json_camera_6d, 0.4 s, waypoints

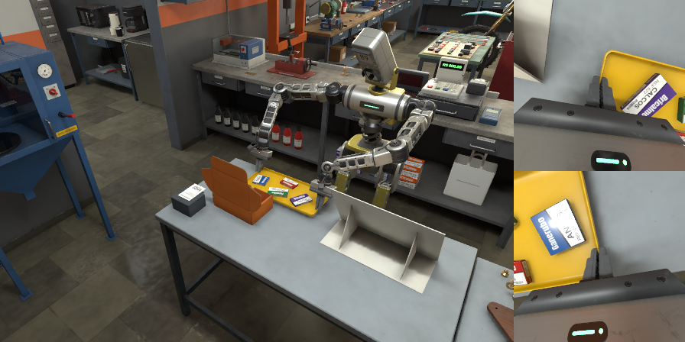R 8 -5 1884, -16 93 33, -81 -31 50, 3. L 287 170 1610, -15 93 33, -81 -31 50, 3. Base. Camera 1883, -3 -83 -56
{"right": {"position": [0.008, -0.005, 1.884], "rotation": [-0.570, 0.187, -0.800, -0.807, -0.313, 0.501], "gripper": 0.003}, "left": {"position": [0.287, 0.170, 1.610], "rotation": [-0.567, 0.190, -0.801, -0.809, -0.309, 0.499], "gripper": 0.003}, "base": [0.000, 0.000, 0.000]}

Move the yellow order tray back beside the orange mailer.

{"right": {"position": [0.008, 0.004, 1.890], "rotation": [-0.563, 0.189, -0.805, -0.812, -0.309, 0.496], "gripper": 0.018}, "left": {"position": [0.287, 0.180, 1.617], "rotation": [-0.566, 0.189, -0.802, -0.809, -0.311, 0.498], "gripper": 0.018}, "base": [0.000, 0.000, 0.000]}
